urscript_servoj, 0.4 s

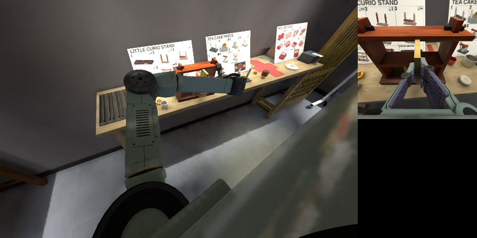R joints 14 103 96 102 142 96 -102, 654 -514 950, 88 -22 -42, -25 -97 -1, 9. Torso joints 603. Base. Camera 221 -43 1329, 54 -36 -76, -55 -83 0
servoj([0.2513, 1.7954, 1.6719, 1.7833, 2.4800, 1.6823, -1.7730])
rq_move(236)
set_torso([0.603])
set_base([0.000, 0.000, 0.0000])

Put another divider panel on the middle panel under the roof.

servoj([0.2499, 1.7811, 1.6792, 1.6770, 2.4962, 1.5988, -1.7239])
rq_move(255)
